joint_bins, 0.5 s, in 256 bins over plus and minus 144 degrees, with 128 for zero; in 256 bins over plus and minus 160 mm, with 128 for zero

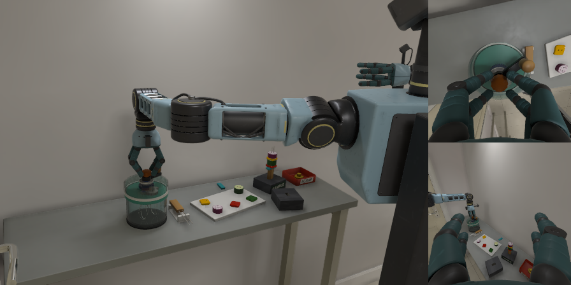R joints 35 42 -11 136 87 -54 86, 420 -48 477, 40 91 -7, 92 -40 2, 112, tips 19 -66 131, 19 66 131, -19 66 131, -19 -66 131. L joints 19 89 -22 74 -90 86 -96, 385 620 171, 0 0 -100, 16 -99 0, 21, tips 19 19 131, 19 -19 131, -19 -19 131, -19 19 131. Torso joints 779. Base. Camera -729 581 648, 94 -14 -33, -13 -99 5

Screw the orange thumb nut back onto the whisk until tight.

128 128 128 128 128 128 128 255 128 128 128 128 128 128 128 128 128 128 128 128 128 128 128 128 129 127 181 49 128 128 128 128 128 128 128 128 128 128 128 128 128 128 128 128
